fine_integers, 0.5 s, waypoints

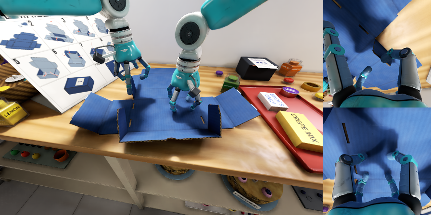R 473 -70 15, 1 1 -100, 66 75 1, 62, tips 0 -38 123, 38 0 123, 0 38 123, -38 0 123. L 542 97 68, 0 -12 -99, -6 99 -12, 33, tips 0 19 105, 96 0 108, 0 -27 111, -96 0 108. Base. Head 0 41. Camera 157 0 273, 75 0 -66, 0 -100 0
47298,-6954,1494,11088,29334,127,6174,0,-3763,12289,3779,0,12275,0,3751,12299,-3812,0,12292,54214,9722,6774,910,-31312,1839,3262,0,1920,10526,9636,0,10846,0,-2682,11141,-9639,0,10827,0,0,0,-3,7191

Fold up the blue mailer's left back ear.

47127,-7152,-24,11053,29431,52,6311,0,-3854,12314,4958,0,12440,0,3835,12305,-4791,0,12460,54744,4675,4500,881,-31169,3879,4143,0,2866,11383,9703,0,10780,0,-2685,11109,-9569,0,10908,5,0,0,-1,7185
